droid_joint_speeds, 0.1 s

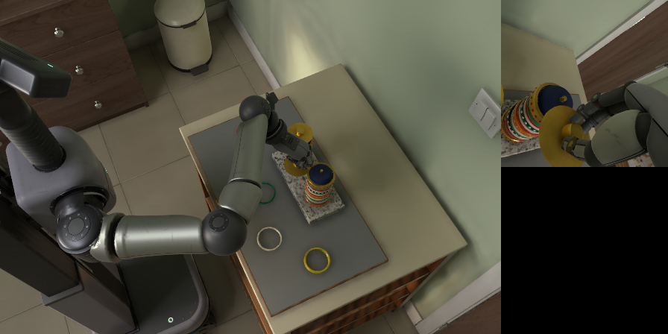R joints 100 32 81 93 61 99 -73, 567 -113 1030, 3 -3 -100, 67 -74 4, 13, tips 12 26 104, 19 52 105, 4 52 105, -9 36 47. Torso joints 804. Base. Camera 272 -633 2117, 15 45 -88, 92 -39 -5

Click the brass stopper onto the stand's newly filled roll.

[-0.01, -0.07, -0.04, -0.45, -0.04, -0.23, -0.31, 0.99, 0.000, 0.000, 0.000, 0.000, 0.000, 0.000, 0.000, 0.000, 0.000, 0.000, 0.000, 0.000, 0.000, 0.000, 0.000, 0.00]
